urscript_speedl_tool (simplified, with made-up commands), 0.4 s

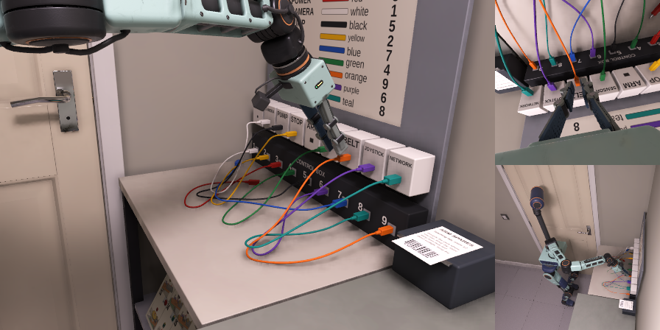R 172 228 798, 50 82 30, -52 0 86, 18. Base. Camera 405, 0 33 94, 100 -1 0

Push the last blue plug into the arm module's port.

speedl(in_tool([0.016, 0.097, -0.010, -0.33, -0.01, -0.48]), a=5)
rq_move(255)
set_base([0.000, 0.000, 0.000])
